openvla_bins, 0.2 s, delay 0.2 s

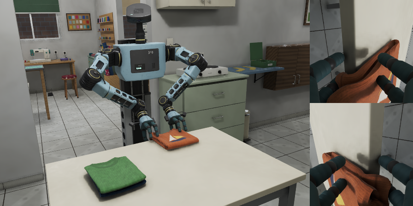R -11 184 1324, 37 74 -56, -21 65 73, 44, tips 19 -29 131, 19 31 131, -19 32 131, -19 -30 131. L 141 162 1392, 36 75 -56, 21 -65 -73, 45, tips 19 30 131, 19 -31 131, -19 -32 131, -19 31 131. Base. Camera 548, -4 -96 -27

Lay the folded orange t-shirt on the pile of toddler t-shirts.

127 124 129 128 128 128 96 127 128 128 128 128 128 128 128 128 128 128 128 127 124 129 128 128 128 94 128 133 130 128 121 129 128 123 130 128 135 130 128 128 128
